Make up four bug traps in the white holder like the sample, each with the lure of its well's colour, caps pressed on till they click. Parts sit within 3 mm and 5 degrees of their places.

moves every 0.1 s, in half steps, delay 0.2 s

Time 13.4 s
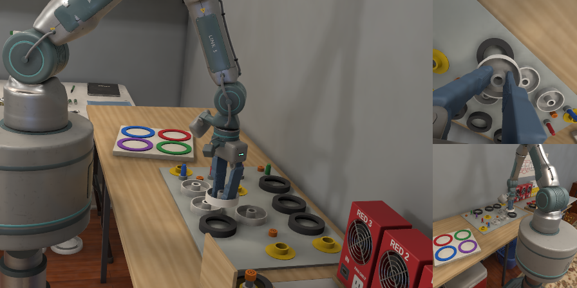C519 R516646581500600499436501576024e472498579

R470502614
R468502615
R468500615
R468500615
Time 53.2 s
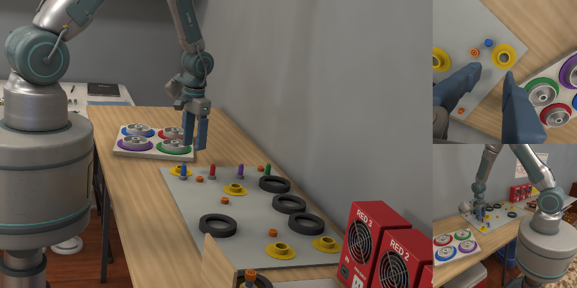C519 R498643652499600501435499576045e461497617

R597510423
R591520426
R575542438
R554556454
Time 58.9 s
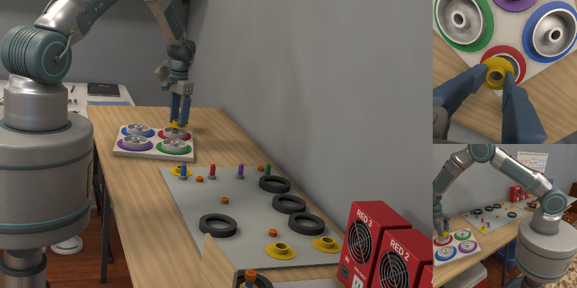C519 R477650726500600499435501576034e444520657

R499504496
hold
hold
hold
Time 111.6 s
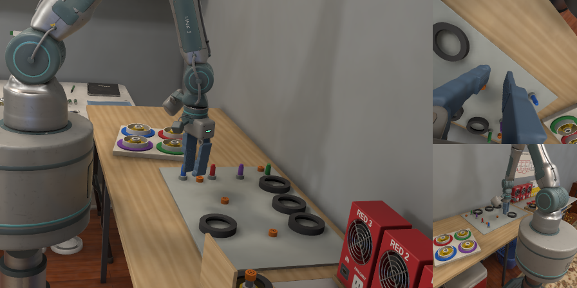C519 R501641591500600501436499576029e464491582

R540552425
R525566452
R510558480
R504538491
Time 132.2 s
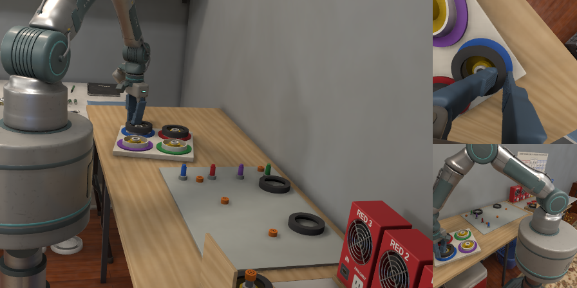C519 R441656729500600500435500576016e425517663

R498500498500500500510
R496502501500500500505
R496502501
hold
hold
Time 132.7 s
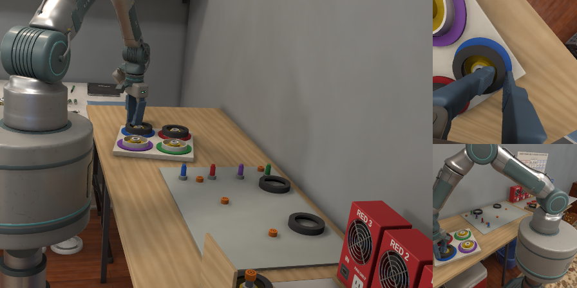C519 R440656730500600500435500576021e425517664

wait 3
R499476496
R499454496
R501438496
R506444489500500500509
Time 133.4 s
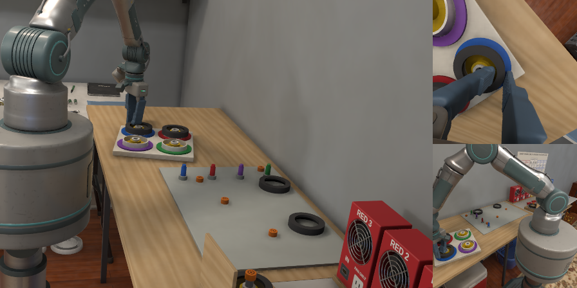C519 R440650729500600500435500576021e424514662

R526452468
R550464443
R569478420
R576490413
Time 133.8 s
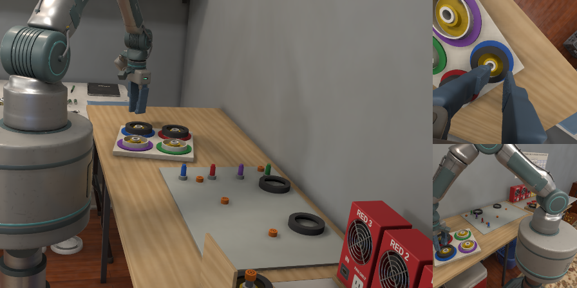C519 R445642724500600500435500576030e426506655

R579498408
R580500410
R579500408
R578500411
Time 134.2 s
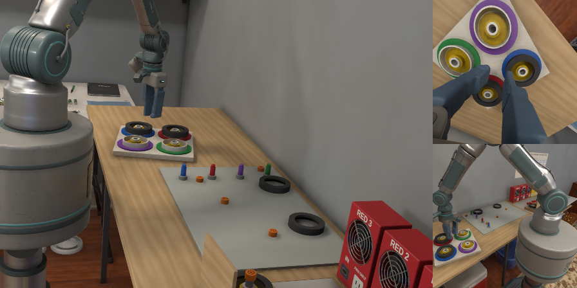C519 R461640707500600500435499576030e435501646

R579500408
R579502408
R579502408
R580502410
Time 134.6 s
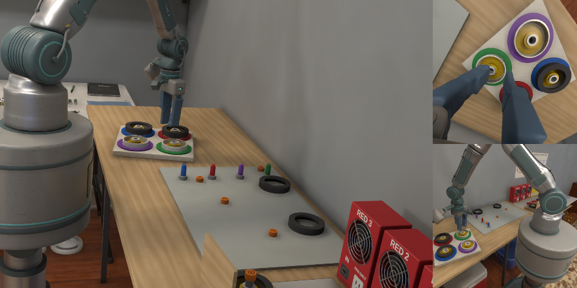C519 R477640689500600501435499576030e444498637

R580500410
R579500408
R577500409
R577502409
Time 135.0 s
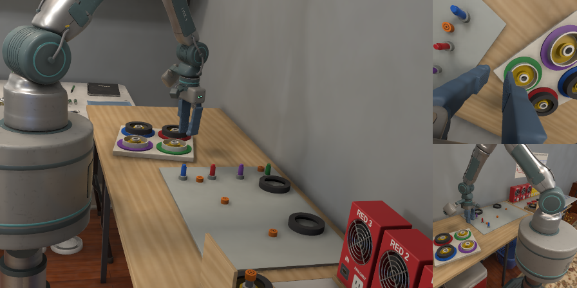C519 R493640672499600501435499576030e454498628

R580502410
R580502410
R580502410
R577500409
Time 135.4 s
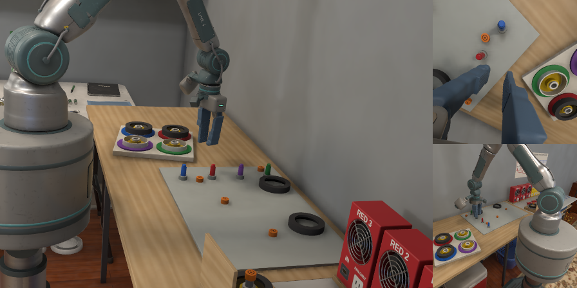C519 R511640652499600501435499576030e463499618

R577500409
R580502410
R580502410
R580502410
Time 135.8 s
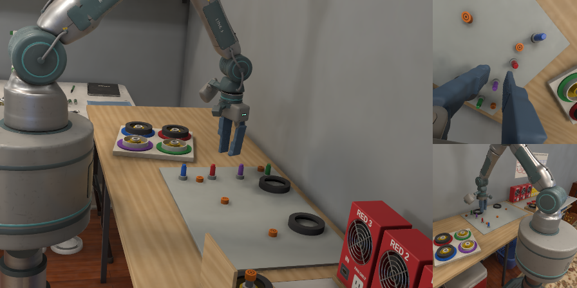C519 R525640637499600501435499576030e471502608

R577500409
R577502409
R577502409
R578502411
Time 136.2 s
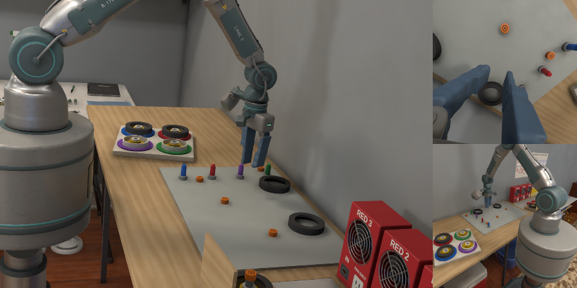C519 R541640620499600501435499576030e479507598

R578502411
R578506411
R576518411
R571532418
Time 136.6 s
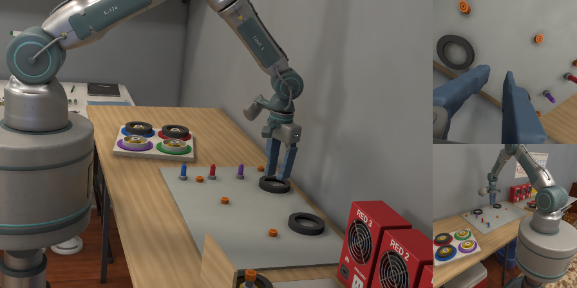C519 R557641602499600501435499576030e486516588

R551554441
R530566465
R510558488
R501536496
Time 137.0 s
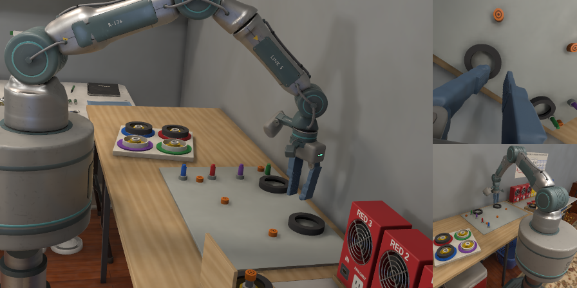C519 R568651590499600501435499576030e494529582

R500514498
hold
R500502498
hold
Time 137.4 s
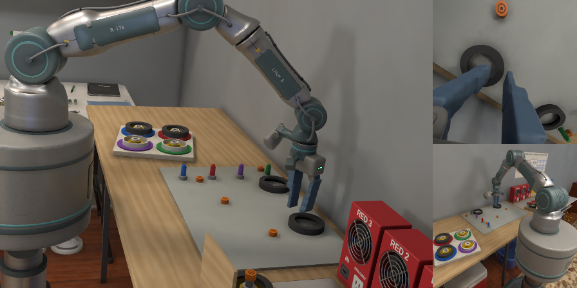C519 R568654590500600500435500576030e495532582

hold
R500512498
R500522498
R498530498
R500530498
R502526498
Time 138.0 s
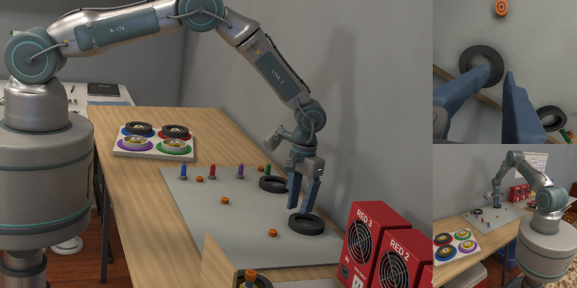C519 R568657590499600500435499576030e496534582

R501522496
R501514496
R499508496
hold
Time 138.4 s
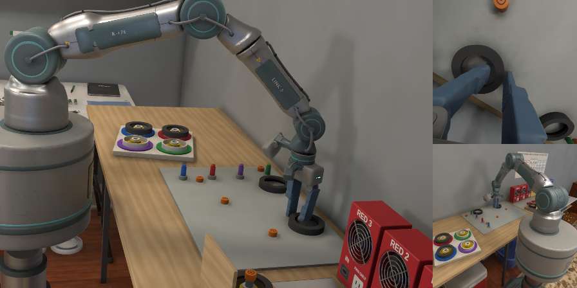C519 R568662590499600500435500576030e497537582

R500502498500500500470
hold
hold
hold
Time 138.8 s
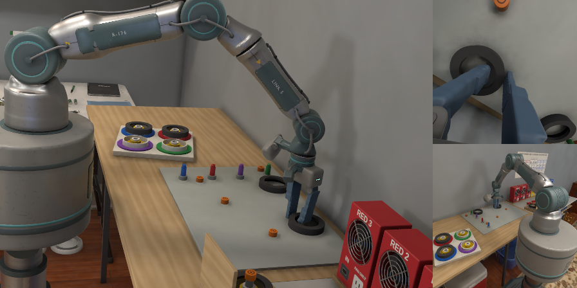C519 R569662590500600500435500576016e497537582

hold
hold
R499478496
R496452499
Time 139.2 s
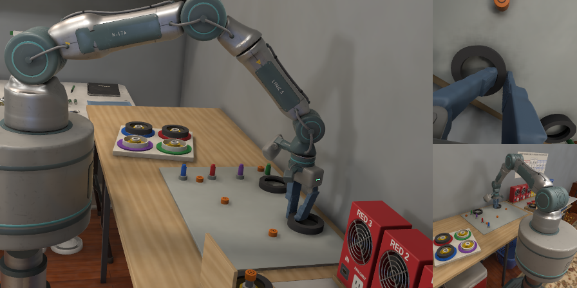C519 R569662590499600500435500576016e497537582

R486428513
R472426530
R452442557
R434466575
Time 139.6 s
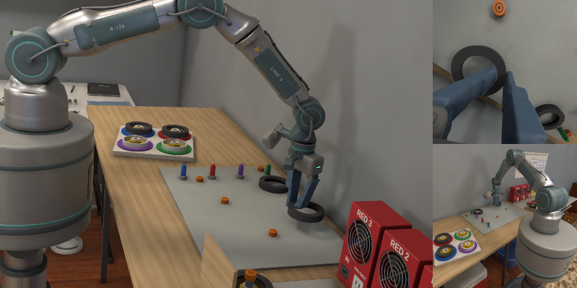C519 R565648594500600500435500576016e493527584

R424488585
R424496587
R424500587
R422500587
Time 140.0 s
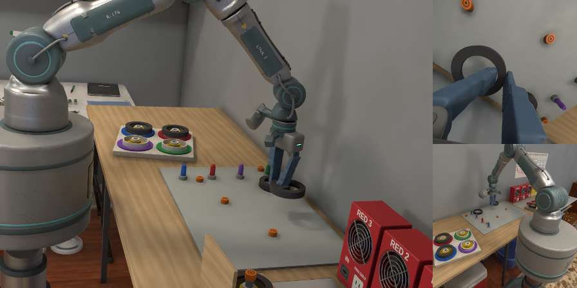C519 R550646611500600499435501576016e486515593

R422500587
R422500587
R424500587
R422502587
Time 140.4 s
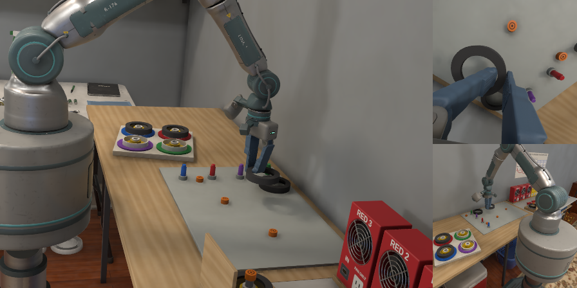C519 R537645627500600499435501576016e478509603

R422502587
R422502587
R424500587
R422500587
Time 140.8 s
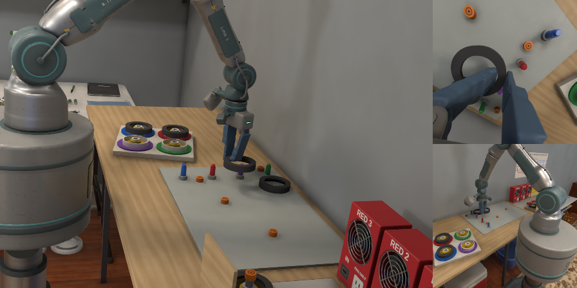C519 R521646645500600499435501576016e471505614

R422500587
R422500587
R424500587
R424502587
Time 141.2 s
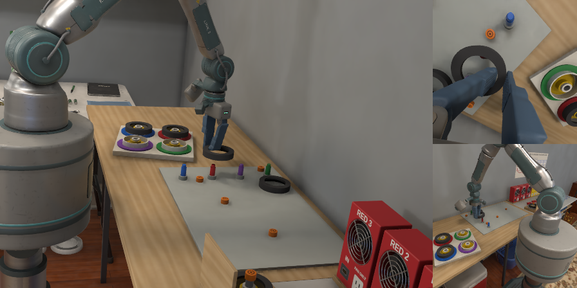C519 R505645663500600499435501576016e462503625

R422502587
R422502587
R422502587
R425504585
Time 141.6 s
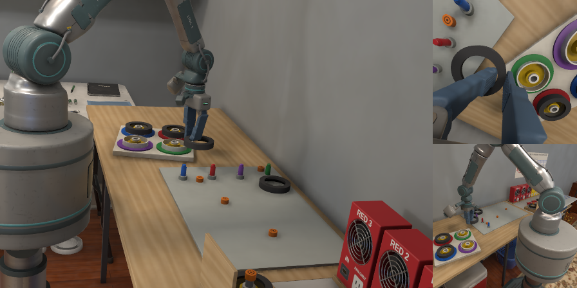C519 R490646681500600499435501576016e453503635

R430512578
R440518565
R463522540
R485520515
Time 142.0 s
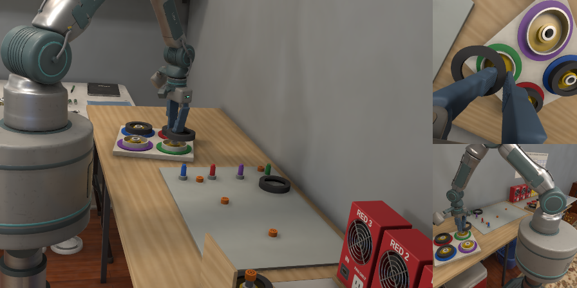C519 R475648698500600499435501576016e445505644

R498514500
hold
hold
hold
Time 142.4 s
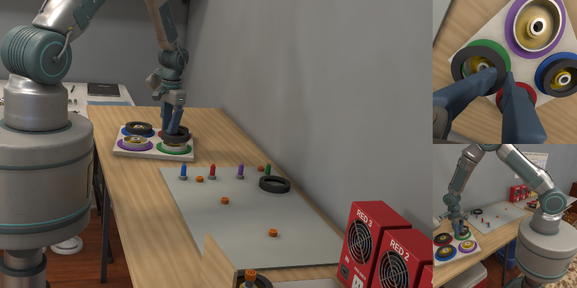C519 R474650699500600500435500576016e445507647

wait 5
R499506496
R501514496
R501516496
R501514496
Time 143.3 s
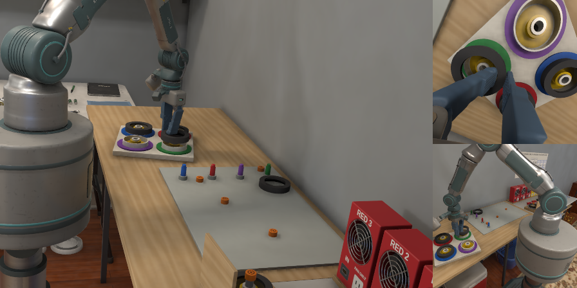C519 R474652699500600500435500576016e445508647

R499512496
R497512496
R497510496
R499508496
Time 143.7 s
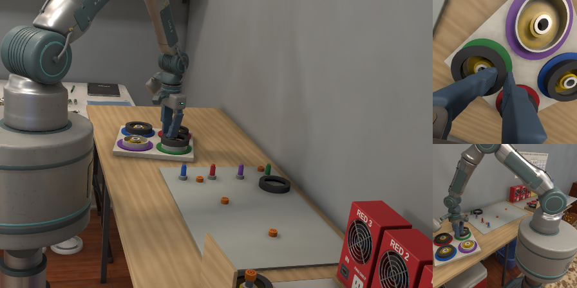C519 R474654699500600500435500576016e446510648

hold
hold
R500500498
hold
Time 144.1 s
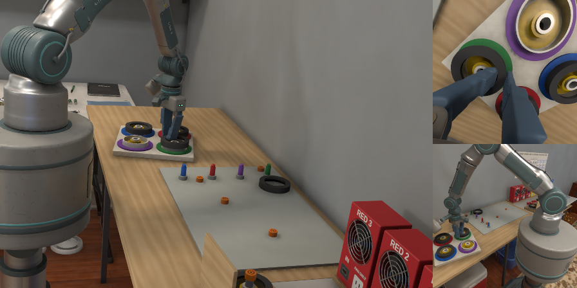C519 R474655699500600500435500576016e446510649

hold
R499502496
R499504496
R499506496
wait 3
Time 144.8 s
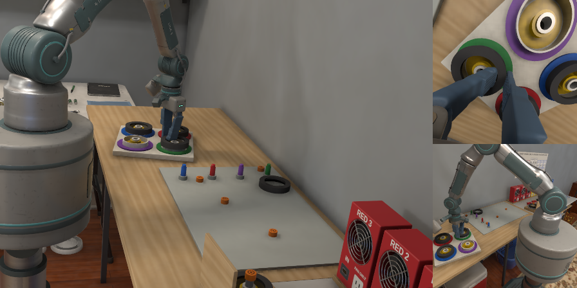C519 R474656699500600500435500576016e447511649

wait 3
R499498496
hold
R499500496
hold
hold
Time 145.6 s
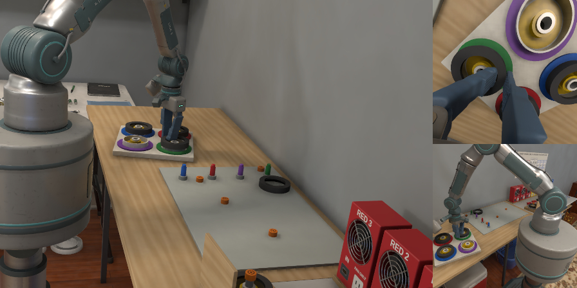C519 R474656699500600500435500576016e447511649

R498500498500500500510
R496500501500500500505
hold
R499502496
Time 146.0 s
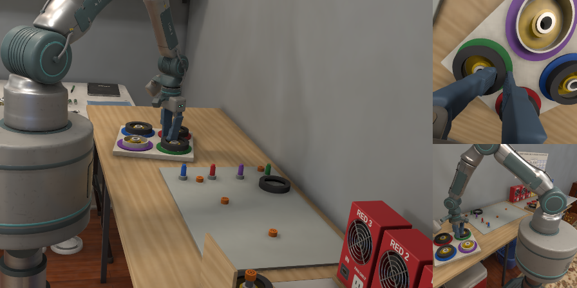C519 R474656700500600500435500576025e446511649

hold
hold
hold
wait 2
R499478496
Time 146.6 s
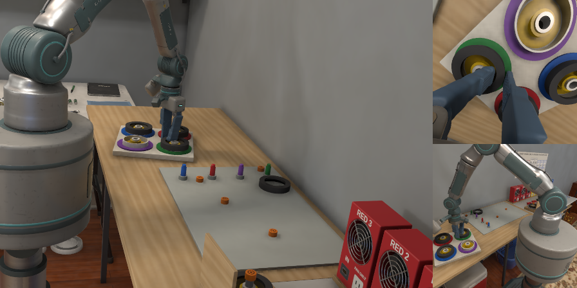C519 R474656699500600500435500576021e446511649

R499454496
R501440496
R506444491500500502509
R532454475500498502500
R560464455500496500500
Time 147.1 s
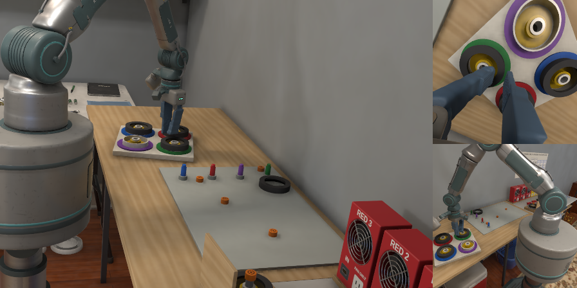C519 R474647699500600500435500576021e444504645

R584478440500494500500
R593490434500492500500
R594498432500492500500
R594500432500492500500
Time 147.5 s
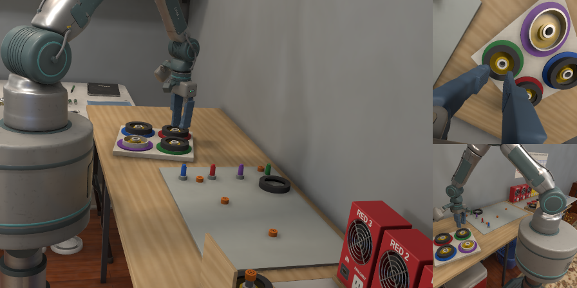C519 R487640691500600500433500574030e451502637

R594500432500494500500
R596500431500494498500
R596502431500492498500
R596502431498492498500
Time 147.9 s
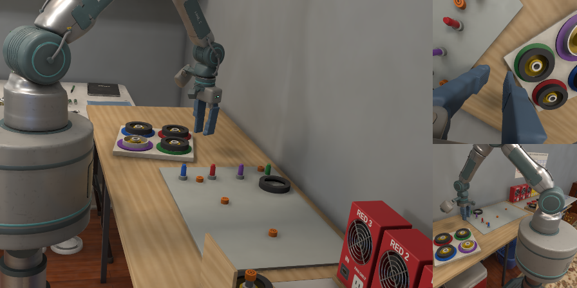C519 R506640678499600501429499571030e461504629

R596502431498492500500
R594500432500494498500
R594502430500494498500
R594506432500494498500
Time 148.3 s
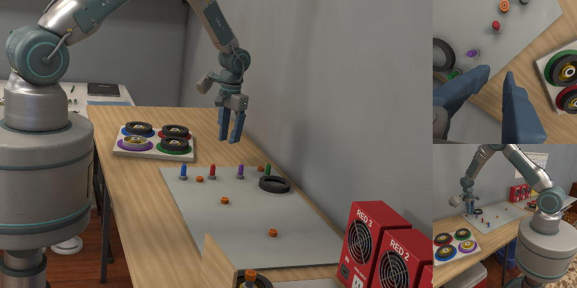C519 R526640665499600500425499567030e471509622

R593520434500492500500
R586534440500494500500
R560552455500496498500
R533562473
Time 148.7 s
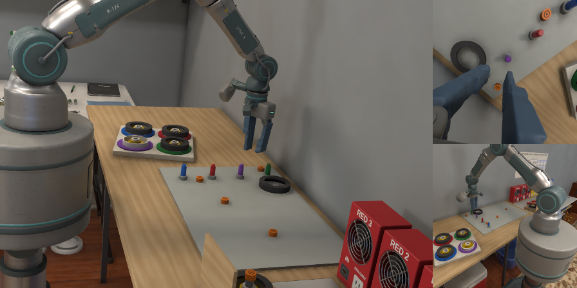C519 R544643652499600501422499563030e481518615

R510554490
R501534496
R498514498
hold
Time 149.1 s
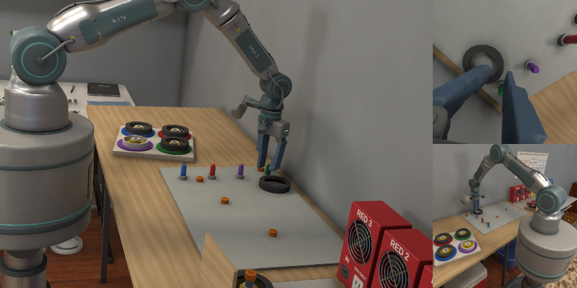C519 R551653648499600500422499562030e486526614

hold
hold
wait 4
R499512496500498500500
R499522496
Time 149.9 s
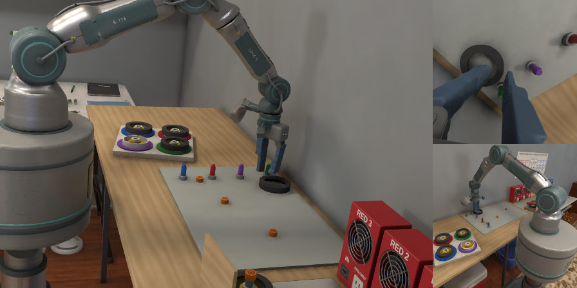C519 R551654648500600500422500562030e486527615

R497532496
R500530498
R499526496
R501520496
